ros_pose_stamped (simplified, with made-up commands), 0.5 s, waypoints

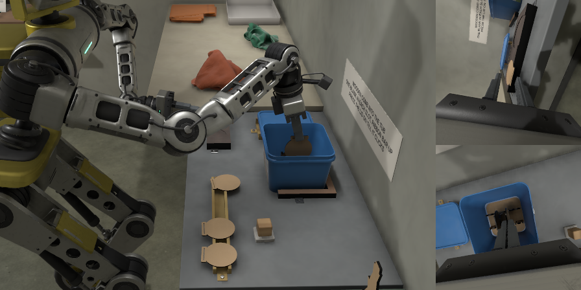R 601 -34 143, 27 1 -96, -1 -100 -2, 1. L 338 276 35, 98 -14 -13, -13 2 -99, 31. Base. Camera 382 -999 716, 2 85 -53, 100 -2 0
right_pose: {position: {x: 0.6008, y: -0.0344, z: 0.1426}, orientation: {x: -0.991, y: 0.004, z: -0.136, w: 0.007}}
right_gripper: {position: 0.0013}
left_pose: {position: {x: 0.3380, y: 0.2757, z: 0.0347}, orientation: {x: -0.493, y: 0.569, z: -0.496, w: 0.434}}
left_gripper: {position: 0.0305}
base: {forward: 0.0000, left: 0.0000, turn_left: 0.000}

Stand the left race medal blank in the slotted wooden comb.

right_pose: {position: {x: 0.6004, y: -0.0347, z: 0.0926}, orientation: {x: -0.991, y: 0.004, z: -0.137, w: 0.007}}
right_gripper: {position: 0.0000}
left_pose: {position: {x: 0.3574, y: 0.2733, z: 0.0338}, orientation: {x: -0.493, y: 0.569, z: -0.496, w: 0.433}}
left_gripper: {position: 0.0000}
base: {forward: 0.0000, left: 0.0001, turn_left: 0.000}
